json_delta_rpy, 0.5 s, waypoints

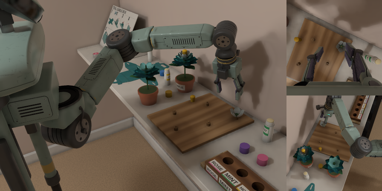R 813 82 131, 24 18 -95, 59 -80 0, 65. Camera 316 -689 633, 19 85 -49, 96 -26 -9

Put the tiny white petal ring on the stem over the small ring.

{"arm": {"position": {"x": 23.0, "y": -22.9, "z": -41.3}, "rotation": {"roll": 0.0, "pitch": -0.4, "yaw": -0.7}}}
